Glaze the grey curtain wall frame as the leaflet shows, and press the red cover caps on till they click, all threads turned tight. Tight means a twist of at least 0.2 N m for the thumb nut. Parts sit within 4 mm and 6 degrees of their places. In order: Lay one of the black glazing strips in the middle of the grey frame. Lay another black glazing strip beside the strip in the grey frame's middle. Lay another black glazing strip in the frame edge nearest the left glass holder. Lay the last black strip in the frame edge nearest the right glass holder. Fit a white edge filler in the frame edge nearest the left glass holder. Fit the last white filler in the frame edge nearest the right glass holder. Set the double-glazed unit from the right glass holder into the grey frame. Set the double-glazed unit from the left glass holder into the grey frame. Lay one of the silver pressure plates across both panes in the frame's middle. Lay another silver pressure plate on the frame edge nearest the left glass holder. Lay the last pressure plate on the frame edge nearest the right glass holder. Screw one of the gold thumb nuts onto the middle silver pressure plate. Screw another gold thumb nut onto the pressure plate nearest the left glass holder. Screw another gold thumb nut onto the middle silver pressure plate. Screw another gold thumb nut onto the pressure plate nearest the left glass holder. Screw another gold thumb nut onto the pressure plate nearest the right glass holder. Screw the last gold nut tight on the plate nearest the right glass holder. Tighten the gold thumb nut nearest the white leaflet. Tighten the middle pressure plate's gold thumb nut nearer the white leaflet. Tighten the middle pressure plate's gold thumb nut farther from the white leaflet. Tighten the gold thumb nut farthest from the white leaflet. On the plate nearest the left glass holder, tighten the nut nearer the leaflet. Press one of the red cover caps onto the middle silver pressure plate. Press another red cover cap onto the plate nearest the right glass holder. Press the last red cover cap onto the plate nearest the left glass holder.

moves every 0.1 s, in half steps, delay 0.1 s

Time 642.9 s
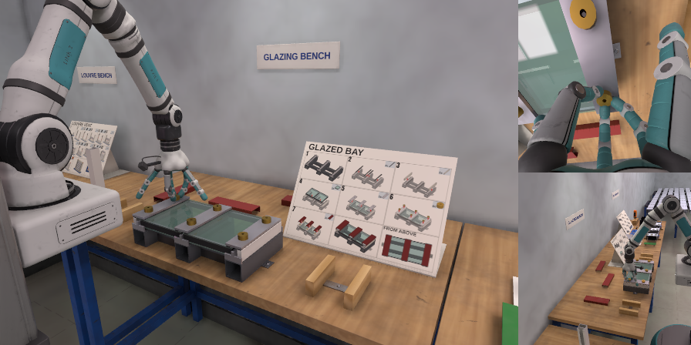C517 R431602522500600500513500599019t500483646i604466637m511514646r490515646l395466636e408460461

Rt500526483i494502504m486483487r513481486l504501503
Rt500527481i496501502m485482485r514479484
Ri496502502
R501498498i496502502
Ri495502503
R501498498502502501500i495502503
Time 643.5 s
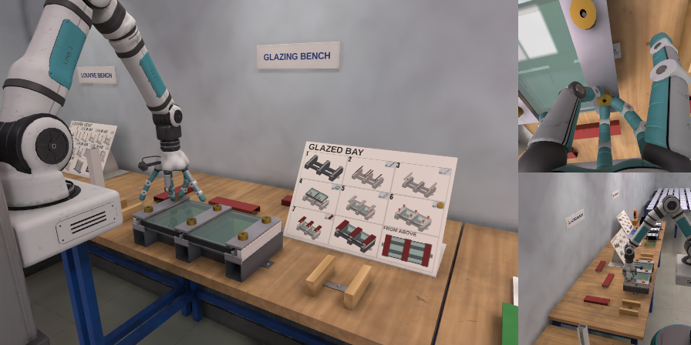C517 R431602522500600500513500599018t500484646i595469642m511514646r490515646l400467640e408460461

hold
R501498498500506500500
R501498498500512500500
R501498498500518500500
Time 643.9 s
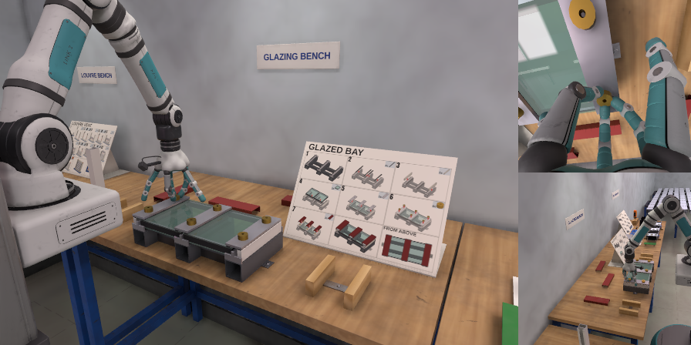C517 R431602522500600500515500599018t500484646i591471645m511514646r490515646l400467640e408460461

R501498498500526500500
R501498498500532500500m483483485r512478485
R498498499502538501500
R498498499503540499500m480484484r509477485
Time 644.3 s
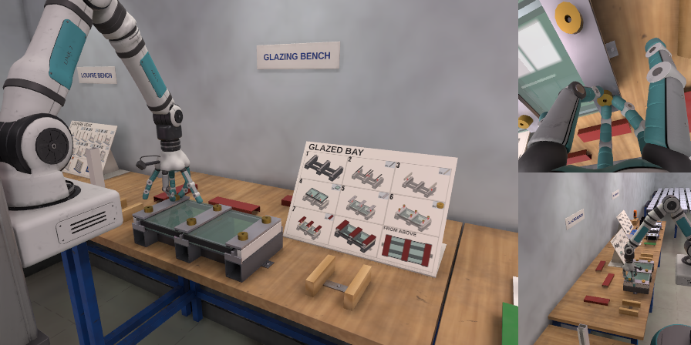C517 R431602521500600499531501595019t500484646i590471645m514512646r493516646l400467640e408461461

R498498499501540498500m478485484r508476485
R500498500500538500500
R504498497500534500500t501526482m480487485r507475484
R504498496502528501500
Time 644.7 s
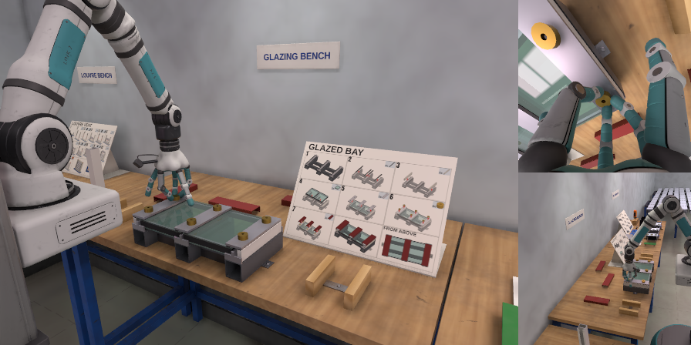C517 R430602522500600500556500583017t500484646i590471645m512511645r493517646l400467640e407461461

R503498495502522501500t501526482m480488486r506474484
R503498495500514500500
Rt501526482m480489486r504472484
Rt501526482r503472484
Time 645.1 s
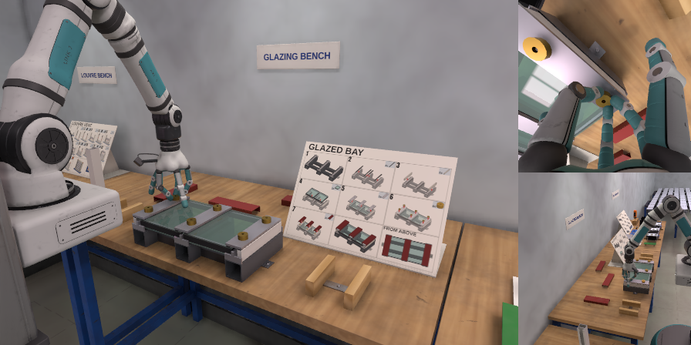C517 R430602522500600500568500573017t500484646i590471645m512511645r495517646l400467640e407460461

Rt502526482m480489487r503471484
R502498496500500500500t502526482m480490487
Rt502526482r502470484
R502498496t502526482r502470483
Rt502527481
Rt502527482r502469483
Rt501514492m492494495r502483493
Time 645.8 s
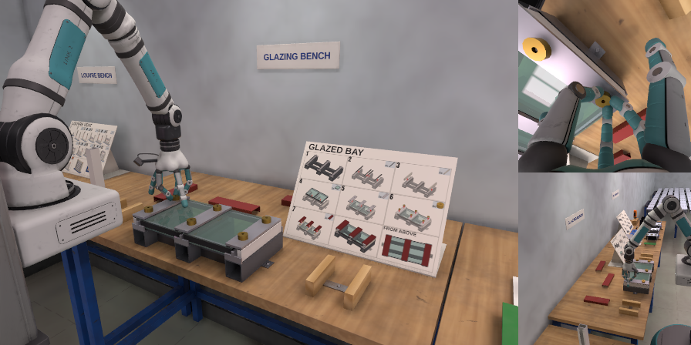C517 R430602522500600500568500573017t500484646i590471645m511511645r494517646l400467640e407461461

R505498494t500500499m501500500r501500500
R505496494502504501500t500499500r500501500
Rm500501500
R503498495500502500500t500500499r498500500
Rt500500499m499501499r498500500
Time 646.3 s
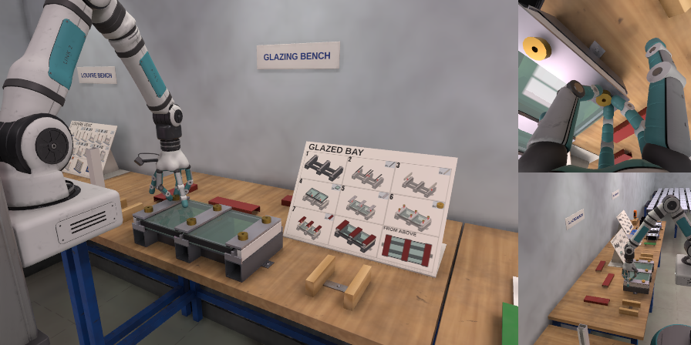C517 R431602522500600500569500572021t500481647i590471645m514512646r495519646l400467640e408460461

Rt500496499i501499499m501505499r495503500l499500499
Rt500491500i512496493m503510500r490506500l494498495
Rt500488500i516494490m506515501r489507500l495498496
Rt500492500i516495489m504509501r492504500l488496490
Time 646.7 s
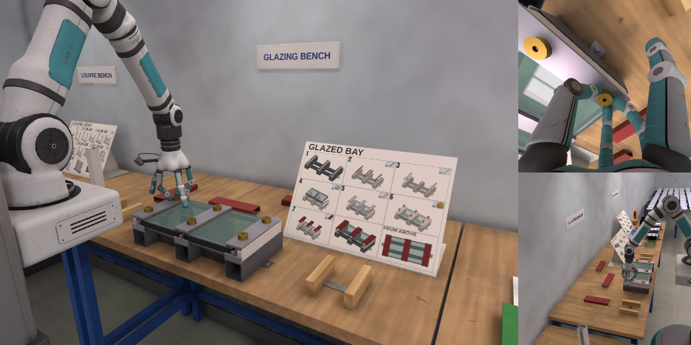C517 R431602522500600500569500572028t500477646i592470644m514516645r490521646l401468640e408460461

Rt500496500i510497492m502504501
Ri508498493l492498493
Ri506498495
Ri504498496
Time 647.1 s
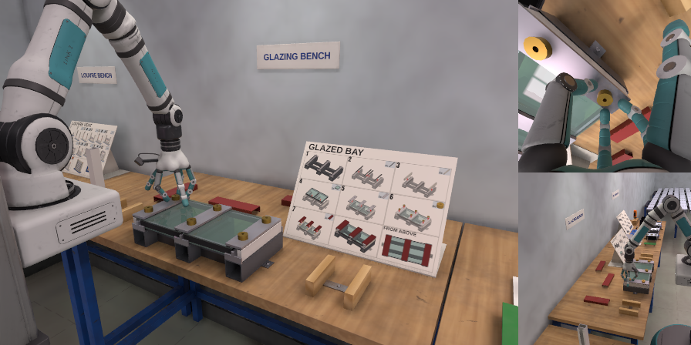C517 R431602522500600500569500572045t500469646i608465633m518525646r483525646l393465635e408460461

R499496497i502499498
R499494497
R501490498
R502482496
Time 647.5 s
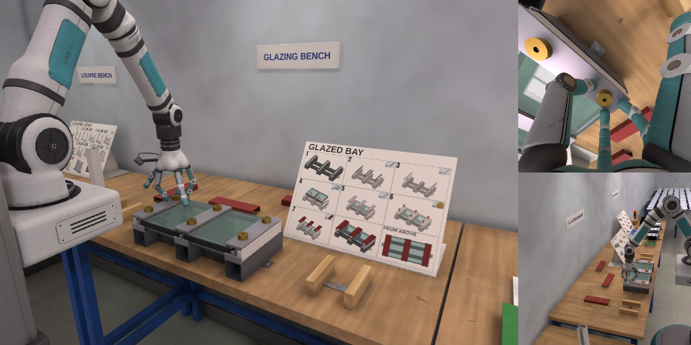C517 R431601522500600500569500572045t500469646i612464630m518525646r482525646l394466635e407460461

R502470496l495498496
R499462497
R499466497
hold
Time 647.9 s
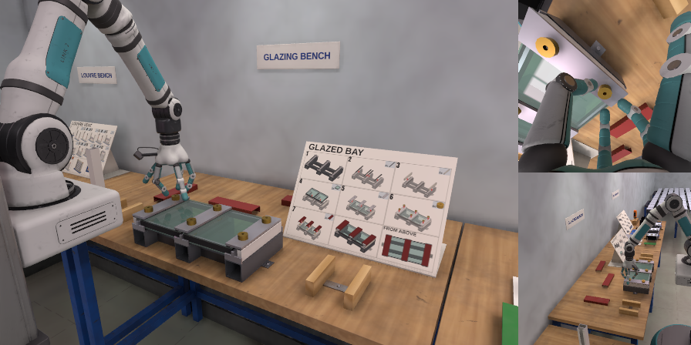C517 R431596522500600500569500572045t500469646i612463629m518525646r482525646l392465634e406458457

Rl496499496
hold
hold
Rt500497502m502503502r498502502l496499496
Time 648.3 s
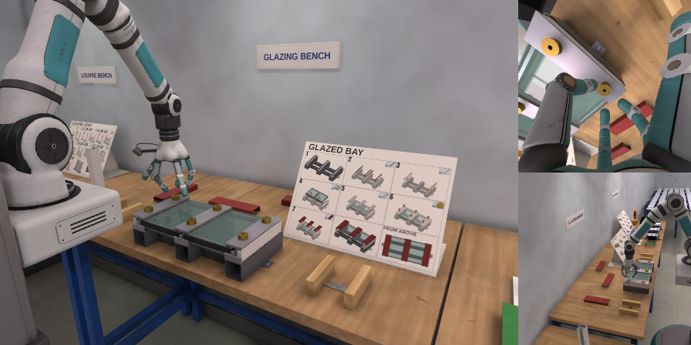C517 R431594522500600500569500572045t500469646i612463629m518525646r482525646l391465632e406457456

Rt500483505m510514505r490514505
Rt500462505m522531505r477531505
Rt500450500m529540500r470540500
Rt500456496m526535496r474535496
Rt500475494m517523494r483523494
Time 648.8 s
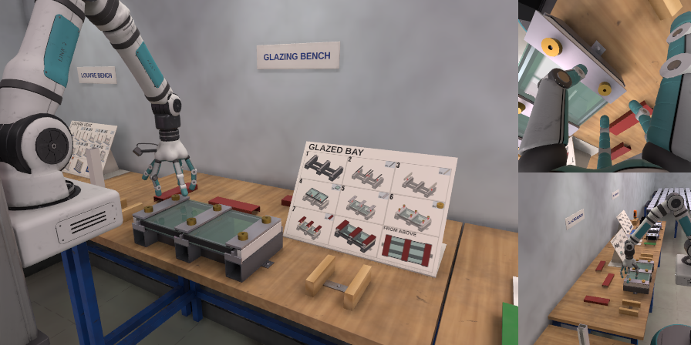C517 R431594522500600500569500572109t500435652i612463629m536550652r464550652l390465632e406457456

Rm508511496r492511496
hold
Rt500499500
hold
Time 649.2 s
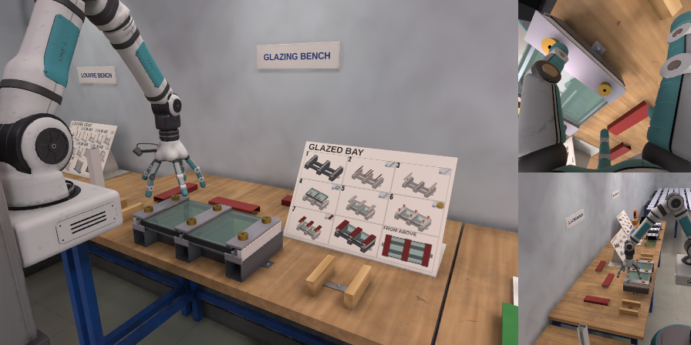C517 R431594522500600500569500572158t500411646i612463629m552572647r447572647l390465632e406457456

hold
R522498513t500503500m499499500r501499500l497499497
R545498531500498500500t500506500m497496500r503496500
R569498550500494500500t500509500m495493500r505493500
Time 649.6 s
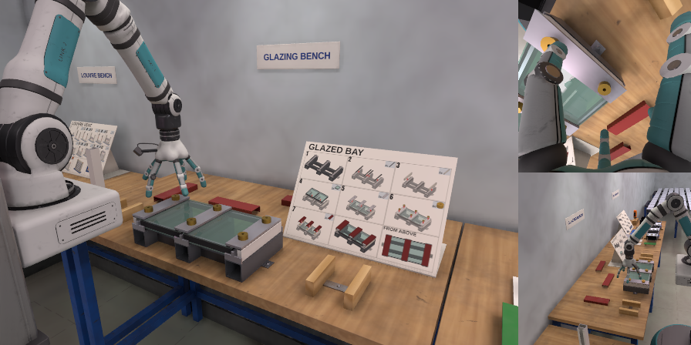C517 R432594523500600500569500572158t500410647i612463629m553572647r447572647l390465632e406458457

R586498560500492500500t500510500m494492500r506492500
R598502568500490500500t500510500m494492500r506492500
R601508570501488498500t500507500m494492500r506492500
R599520571503486499500t500506500m494491500r507491500
